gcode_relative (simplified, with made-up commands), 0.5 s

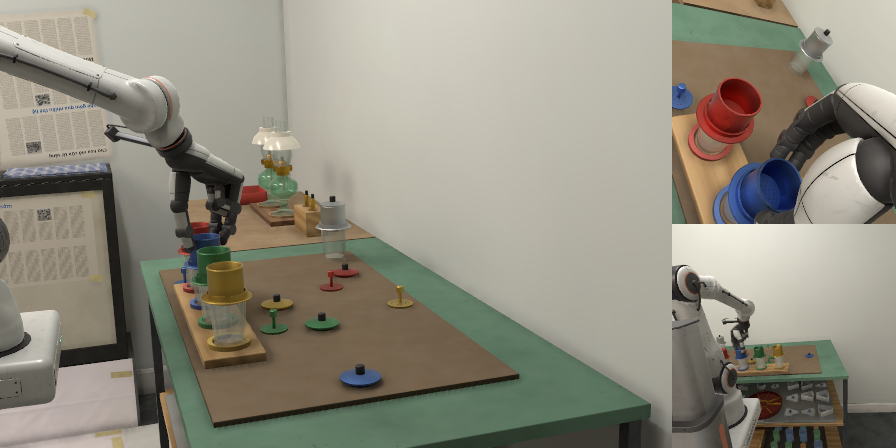R 471 59 937, 0 0 -100, 77 64 0, 54, tips 21 27 177, 34 102 178, 9 103 178, -14 61 80, -31 60 72. Base. Camera 307 -1441 1270, 26 94 -21, 96 -28 -3

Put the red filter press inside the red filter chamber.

G91 G1 X-0.3 Y0.2 Z35.6 A0.1 B-0.1 C0.5 S67.0
M100 (thumb) -0.2 -5.6 0.1
M100 (index) 0.1 7.6 0.1
M100 (middle) 0.0 7.7 0.1
M100 (ring) 0.4 -2.7 6.9
M100 (little) -0.2 -2.0 6.0
